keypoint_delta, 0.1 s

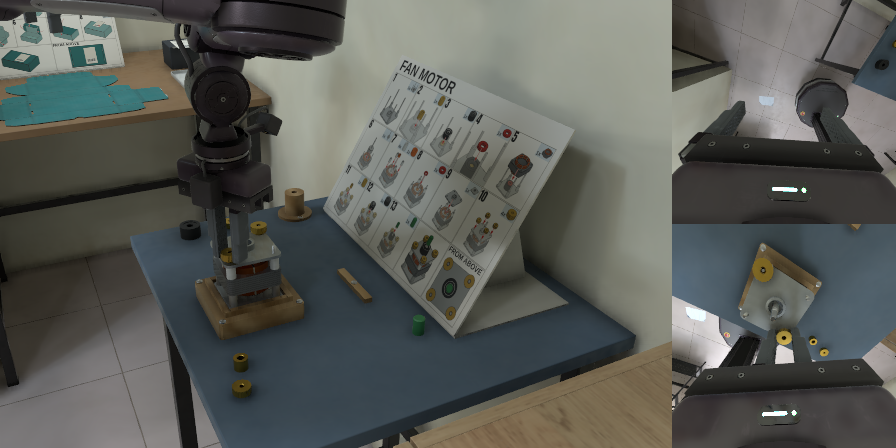R -135 432 772, 0 100 0, 86 0 -51, 21. L -515 237 1243, 0 100 0, 65 0 -76, 110. Base. Camera 546, 0 46 89, 100 0 0

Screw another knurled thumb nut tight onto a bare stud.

R500501499503501517498501481 L500500500 B500500500
